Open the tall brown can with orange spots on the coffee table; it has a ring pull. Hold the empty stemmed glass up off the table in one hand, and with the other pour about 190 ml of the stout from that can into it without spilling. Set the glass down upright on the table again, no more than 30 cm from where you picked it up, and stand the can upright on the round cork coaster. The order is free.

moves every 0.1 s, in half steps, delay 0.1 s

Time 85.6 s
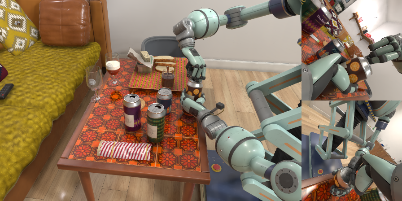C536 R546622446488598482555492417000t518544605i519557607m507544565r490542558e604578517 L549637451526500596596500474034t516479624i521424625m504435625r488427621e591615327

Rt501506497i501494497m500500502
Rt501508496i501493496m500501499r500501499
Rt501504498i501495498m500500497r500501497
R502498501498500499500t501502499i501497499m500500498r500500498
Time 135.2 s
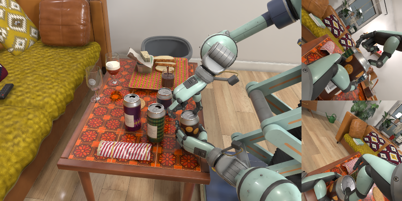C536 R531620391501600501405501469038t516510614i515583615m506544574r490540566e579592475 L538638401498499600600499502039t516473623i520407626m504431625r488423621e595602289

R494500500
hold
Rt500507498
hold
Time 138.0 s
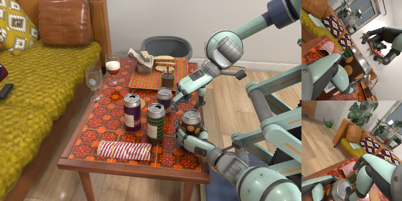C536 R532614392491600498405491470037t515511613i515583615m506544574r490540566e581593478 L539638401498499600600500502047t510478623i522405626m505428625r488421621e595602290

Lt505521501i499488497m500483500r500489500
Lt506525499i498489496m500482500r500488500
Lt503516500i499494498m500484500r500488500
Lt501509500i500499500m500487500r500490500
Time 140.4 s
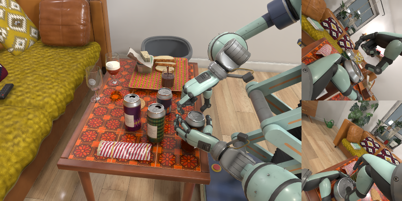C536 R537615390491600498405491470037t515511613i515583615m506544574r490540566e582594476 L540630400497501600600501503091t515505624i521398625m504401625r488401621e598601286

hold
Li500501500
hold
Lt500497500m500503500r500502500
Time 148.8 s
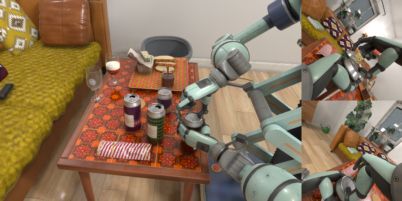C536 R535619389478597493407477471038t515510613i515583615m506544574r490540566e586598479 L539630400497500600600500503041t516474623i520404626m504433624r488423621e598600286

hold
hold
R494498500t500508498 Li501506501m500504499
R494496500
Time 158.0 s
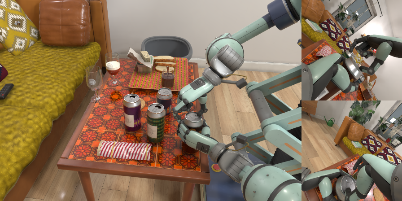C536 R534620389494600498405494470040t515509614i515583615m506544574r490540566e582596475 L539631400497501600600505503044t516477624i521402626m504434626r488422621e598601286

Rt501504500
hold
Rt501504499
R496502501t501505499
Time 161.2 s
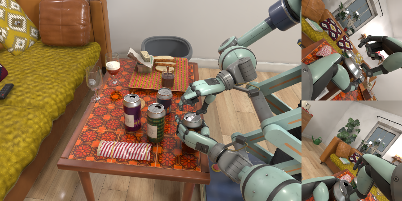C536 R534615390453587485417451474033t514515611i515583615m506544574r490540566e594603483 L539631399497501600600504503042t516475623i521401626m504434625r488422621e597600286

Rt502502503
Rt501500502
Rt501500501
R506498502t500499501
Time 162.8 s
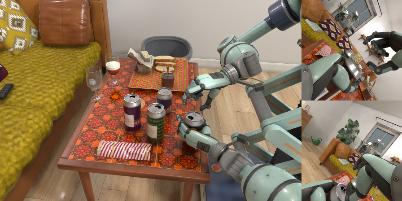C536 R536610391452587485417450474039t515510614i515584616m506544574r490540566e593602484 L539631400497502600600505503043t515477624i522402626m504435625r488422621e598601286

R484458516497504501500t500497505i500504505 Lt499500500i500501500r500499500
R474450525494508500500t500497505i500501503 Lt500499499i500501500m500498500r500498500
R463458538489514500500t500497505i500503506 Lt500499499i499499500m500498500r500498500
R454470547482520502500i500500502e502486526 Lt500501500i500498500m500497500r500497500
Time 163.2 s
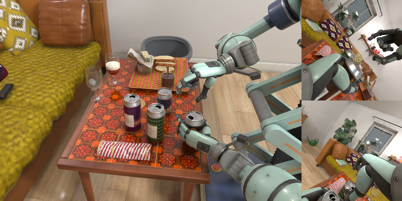C536 R532601395452586484416449479044t515506620i515587620m506544574r490540566e591599485 L539631400497502600600505503047t515480624i522401626m504434625r488421621e598601286

R450484553478524503500t500498503i500503504 Lt500508501i499495499m500492500r500493500
R449488556475526504500t500498502i500501501 Lt500517500i499495498m500486500r500490500
R449494556475528504500t501496502i500504502 Lt500522499i499495498m500482500r500489500
R449494556475528504500t500499501i500501501 Lt500518499i499496498m500479500r500489500
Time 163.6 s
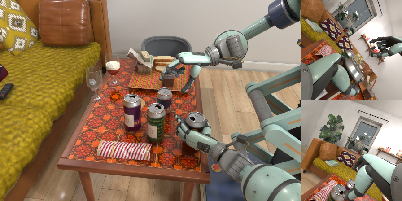C536 R519597408446582479416446507049t515503624i515590625m506544574r490540566e594599490 L539631400497502600600505503072t515495624i521397625m504419625r488410622e598601287

R449494556475528504500t500496501i500504501e509502505 Lt500512500m500483500r500491500
R449494556477528505500t499500500i500499500e503500503 Lt500503501i499495498
R449494554477528505500t500497500i500503500 L502500501i500495498
R449494554476528502500t500497500 L502502501i500498499m500501500
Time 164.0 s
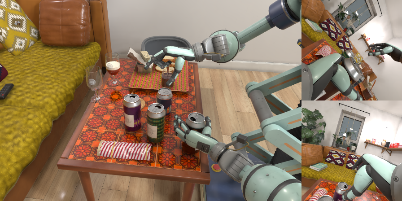C536 R506596420439576476422448534052t514501624i515593625m506544574r490540566e597600491 L539631400497501600600505503092t515506624i520394624m504403625r488402622e598601287

R449494554476528502500t500494500i500506500 L503504499501500498500t500493501i501505502m500503500r500503500
R449492556475528504500t500499500i500501500 L503508499t500486502i500510503m500505500
R449492554475528504500t500497500i500503500e489500483 L502512501501500498500t500482502i500510503m500505500r500503500
R449494554475526504500e483498481 L502514501501500496500t500488501
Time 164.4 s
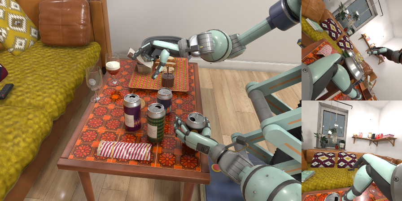C536 R496595431434571475430455556058t515497625i515597626m506544574r490540566e597601489 L539633400497501600600504503079t515498626i521400626m504406625r488404622e598601287

R447492554475528504500t500496500i500504500e480498478 L502514501t499497499i500503500r500502500
R447494554475528504500t500498500i500501500 L502516501501500496500t499503499i499500500
R447492556475528504500t501498500i501502500 L502514501t498505499i500498499m500499500
R449492556476528502500 L503514499501502498500t499505500i500496499m500498500
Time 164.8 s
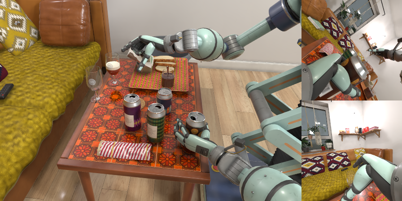C536 R484594443428565477445466576064t514493624i515601625m506544574r490540566e594601486 L539636400497501600600501503073t515494625i521404627m504409625r488406622e597602288

R449492554476528502500t500498499i500502499 L502508501t499502500i500499499m500501500r500502500
R449492554475528504500 L502504501501500498500t500501500i500498499m500501500r500503500
R449492554475528504500t500497499i500504499e460478469 Lm500501500
R449492554478528503500t500499500i500503499e457472472 Lt500501499
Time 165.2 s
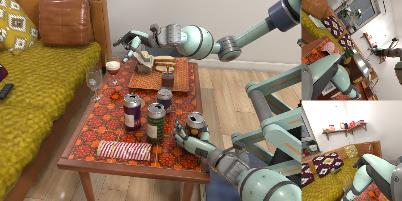C536 R470593457422559481465484592066t515491624i515600626m506544574r490540566e587599479 L539638400498500600600500502077t515498625i521404627m504409625r488409622e597602288

R452490553478526503500t500498499i500506498 Li500496498
R456492546478524503500t500501501i500501500
R469492536484520503500t500498499i500505498 Lm500499500
R481494523490514503500t500498500 Lt500503500i500505499m500495500r500494500
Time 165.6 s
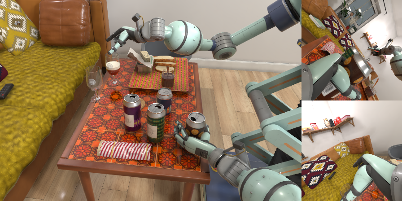C536 R460592467418555487482498598068t515490623i515603625m506544574r490540566e580594473 L539638400498500600600500502078t515499624i521404627m504409625r488409622e597602288

R492496512i500503499 Lt500505500i500497498m500493500r500492500
R499498504498502499500 Li500499497
Li500494498
Li500498500
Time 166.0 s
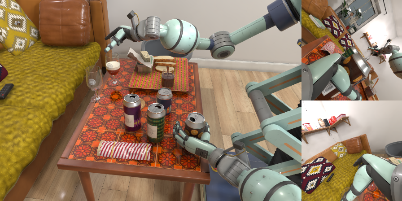C536 R459592469417555488486500599072t515488623i515606624m506544574r490540566e578592472 L539638400498500600600500502086t515504624i521403625m504402625r488401622e597602288

hold
hold
hold
R504496499
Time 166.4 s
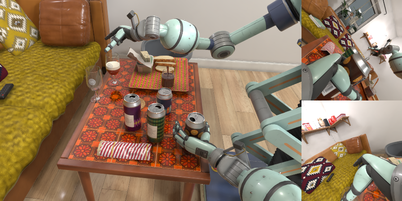C536 R459592469417555488486500599072t515488623i515606624m506544574r490540566e578592472 L539638400497500600600500503087t515504624i521402625m504402625r488401622e597602288

hold
hold
hold
hold
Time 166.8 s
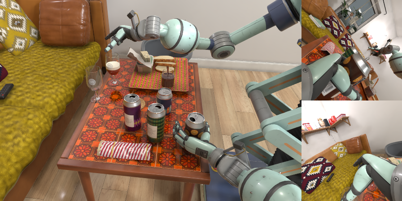C536 R459592469417555488486500599072t515488623i515606624m506544574r490540566e578593472 L539638400497500600600500503087t515504624i521402625m504402625r488401622e597602288

Ri502500500m500500509r500499504
Ri504500500m499512532r499499521
Ri505500500m498541547r498523548
Rm498554538r497558550
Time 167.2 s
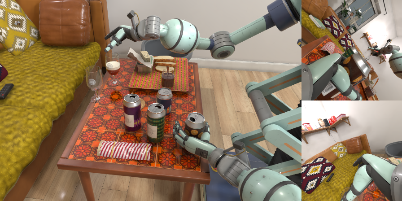C536 R459592469417555488486500599074t515488623i518605624m505548597r490538580e578593472 L539638400497500600600500503087t515504624i521402625m504402625r488401622e597602288

Rm499548518r498560532
Rm500527503r500540507
Rm500512500r500519498
hold
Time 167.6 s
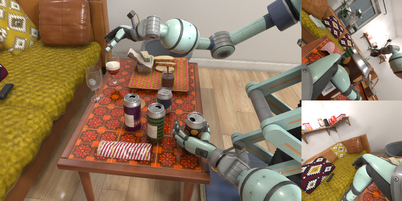C536 R459592469417555488486500599096t515488623i520606624m504604625r488601622e578593472 L539638400497500600600500503087t515504624i521402625m504402625r488401622e597602288

Rm500502500r500506499
hold
hold
hold
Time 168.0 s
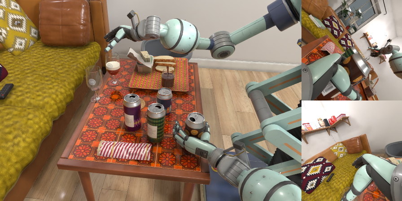C536 R459592469417555488486500599096t515488623i520606624m504606625r488607621e578593472 L539638400497500600600500503087t515504624i521402625m504402625r488401622e597602288

hold
hold
hold
hold
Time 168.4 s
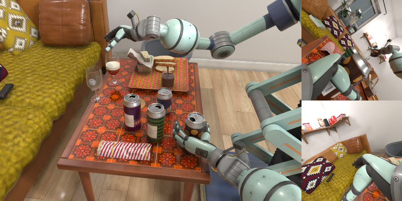C536 R459592469417555488486500599096t515488623i520606624m504606625r488607621e578593472 L539638400497500600600500503087t515504624i521402625m504402625r488401622e597602288

hold
hold
hold
hold
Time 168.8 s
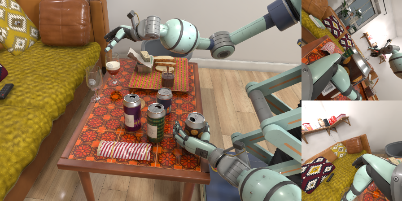C536 R459592469417555488486500599096t515488623i520606624m504606625r488607621e578593472 L539638400497500600600500503087t515504624i521402625m504402625r488401622e597602288

hold
hold
hold
hold
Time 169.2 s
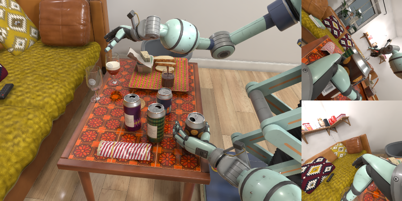C536 R459592469417555488486500599096t515488623i520606624m504606625r488607621e578593472 L539638400497500600600500503087t515504624i521402625m504402625r488401622e597602288

hold
hold
hold
hold
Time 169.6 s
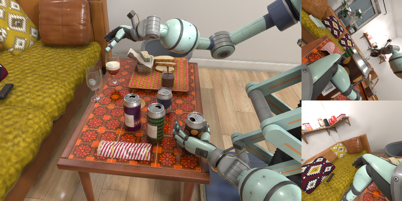C536 R459592469417555488486500599096t515488623i520606624m504606625r488607621e578593472 L539638400497500600600500503087t515504624i521402625m504402625r488401622e597602288

hold
hold
hold
hold
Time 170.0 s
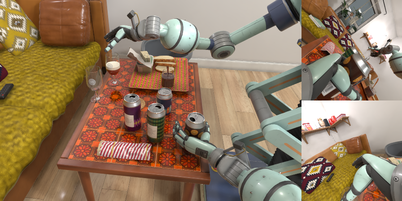C536 R459592469417555488486500599096t515488623i520606624m504606625r488607621e578593472 L539638400497500600600500503087t515504624i521402625m504402625r488401622e597602288

hold
hold
hold
hold
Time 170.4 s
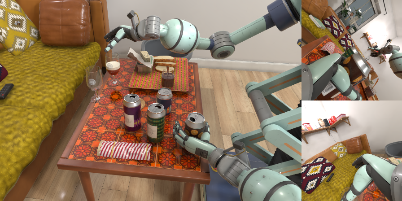C536 R459592469417555488486500599096t515488623i520606624m504606625r488607621e578593472 L539638400497500600600500503087t515504624i521402625m504402625r488401622e597602288

hold
hold
hold
hold
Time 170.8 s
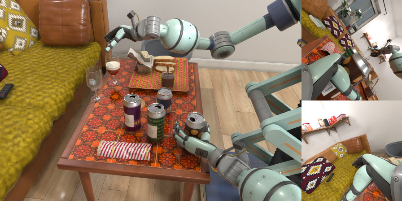C536 R459592469417555488486500599096t515488623i520606624m504606625r488607621e578593472 L539638400497500600600500503087t515504624i521402625m504402625r488401622e597602288

hold
hold
hold
hold
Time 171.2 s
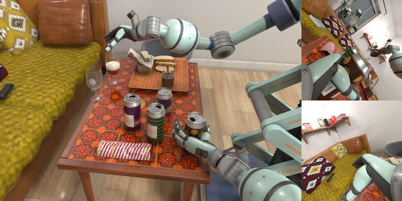C536 R459592469417555488486500599096t515488623i520606624m504606625r488607621e578593472 L539638400497500600600500503087t515504624i521402625m504402625r488401622e597602288

hold
hold
hold
hold
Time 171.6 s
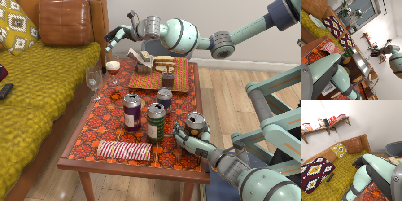C536 R459592469417555488486500599096t515488623i520606624m504606625r488607621e578593472 L539638400497500600600500503087t515504624i521402625m504402625r488401622e597602288

hold
hold
hold
hold
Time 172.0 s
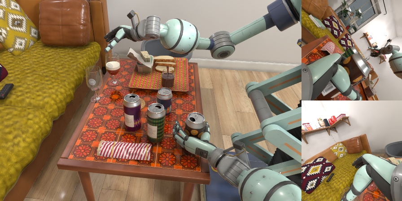C536 R459592469417555488486500599096t515488623i520606624m504606625r488607621e578593472 L539638400497500600600500503087t515504624i521402625m504402625r488401622e597602288

hold
hold
hold
hold
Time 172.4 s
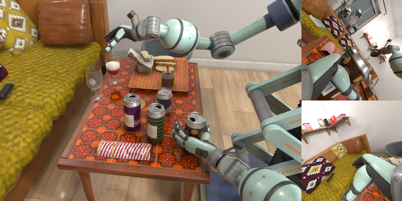C536 R459592469417555488486500599096t515488623i520606624m504606625r488607621e578593472 L539638400497500600600500503087t515504624i521402625m504402625r488401622e597602288

hold
hold
hold
hold
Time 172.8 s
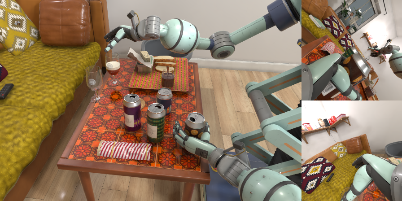C536 R459592469417555488486500599096t515488623i520606624m504606625r488607621e578593472 L539638400497500600600500503087t515504624i521402625m504402625r488401622e597602288

hold
hold
hold
hold
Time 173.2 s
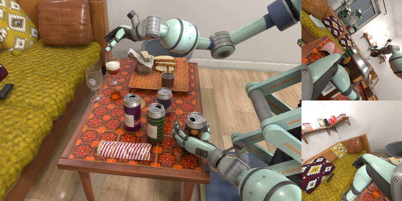C536 R459592469417555488486500599096t515488623i520606624m504606625r488607621e578593472 L539638400497500600600500503087t515504624i521402625m504402625r488401622e597602288

hold
hold
hold
hold
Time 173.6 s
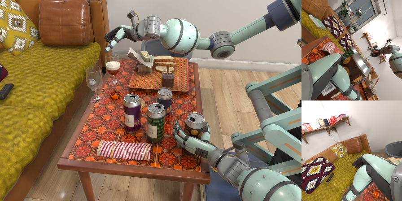C536 R459592469417555488486500599096t515488623i520606624m504606625r488607621e578593472 L539638400497500600600500503087t515504624i521402625m504402625r488401622e597602288

hold
R503502499
R503510499e492504497 L500496500e493510502
R503520499e492516497 Le494520498
